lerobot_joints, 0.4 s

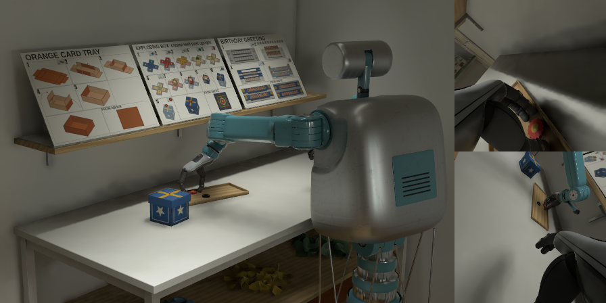R joints 44 37 -21 137 -117 101 173, 416 -165 124, 14 -12 -98, 43 90 -5, 96, tips 15 -27 114, 21 121 115, 4 121 115. L joints 98 25 -108 64 63 -94 127, 625 313 19, 0 3 -100, -10 -99 -3, 42, tips 15 -18 124, 21 -76 125, 4 -75 125. Torso joints 228. Base. Camera -1413 1514 740, 81 -54 -24, -55 -83 1
{"right_j1.pos": 44.2, "right_j2.pos": 36.7, "right_j3.pos": -21.2, "right_j4.pos": 136.9, "right_j5.pos": -116.9, "right_j6.pos": 101.0, "right_j7.pos": 172.5, "right_grip.pos": 100, "right_thumb_x.pos": 14.8, "right_thumb_y.pos": -27.4, "right_thumb_z.pos": 114.3, "right_index_x.pos": 20.8, "right_index_y.pos": 121.1, "right_index_z.pos": 114.6, "right_middle_x.pos": 3.8, "right_middle_y.pos": 121.4, "right_middle_z.pos": 115.5, "left_j1.pos": 97.6, "left_j2.pos": 25.4, "left_j3.pos": -107.8, "left_j4.pos": 64.1, "left_j5.pos": 63.4, "left_j6.pos": -93.9, "left_j7.pos": 126.9, "left_grip.pos": 44, "left_thumb_x.pos": 14.7, "left_thumb_y.pos": -18.1, "left_thumb_z.pos": 124.0, "left_index_x.pos": 21.2, "left_index_y.pos": -75.6, "left_index_z.pos": 125.1, "left_middle_x.pos": 4.1, "left_middle_y.pos": -75.3, "left_middle_z.pos": 125.2, "t1.pos": 228.0, "forward.pos": 0.0, "left.pos": 0.0, "turn_left.pos": 0.0}

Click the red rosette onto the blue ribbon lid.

{"right_j1.pos": 44.3, "right_j2.pos": 36.6, "right_j3.pos": -21.3, "right_j4.pos": 136.8, "right_j5.pos": -117.0, "right_j6.pos": 101.0, "right_j7.pos": 172.5, "right_grip.pos": 100, "right_thumb_x.pos": 14.2, "right_thumb_y.pos": -28.0, "right_thumb_z.pos": 114.0, "right_index_x.pos": 20.7, "right_index_y.pos": 121.2, "right_index_z.pos": 114.5, "right_middle_x.pos": 3.8, "right_middle_y.pos": 121.6, "right_middle_z.pos": 115.7, "left_j1.pos": 97.2, "left_j2.pos": 25.2, "left_j3.pos": -107.8, "left_j4.pos": 63.7, "left_j5.pos": 63.3, "left_j6.pos": -93.7, "left_j7.pos": 126.9, "left_grip.pos": 20, "left_thumb_x.pos": 14.8, "left_thumb_y.pos": -29.3, "left_thumb_z.pos": 124.0, "left_index_x.pos": 21.2, "left_index_y.pos": -61.9, "left_index_z.pos": 125.1, "left_middle_x.pos": 4.1, "left_middle_y.pos": -65.2, "left_middle_z.pos": 125.2, "t1.pos": 227.9, "forward.pos": 0.0, "left.pos": -0.1, "turn_left.pos": 0.0}
